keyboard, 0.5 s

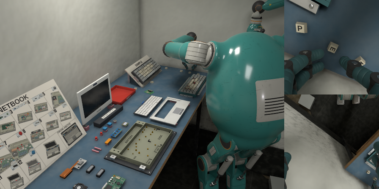R 653 447 1445, 0 100 0, -97 0 -25, 126, tips 0 -75 146, 12 74 147, -12 74 147. L 343 665 1692, 7 99 14, -100 6 6, 23, tips 0 21 146, 12 -20 146, -12 -19 147. Base. Camera 710, -1 46 89, 100 2 0

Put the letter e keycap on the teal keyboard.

L> f10 w1 q2 x2 thumb 0 -3 0 index 0 2 0 middle 0 2 0
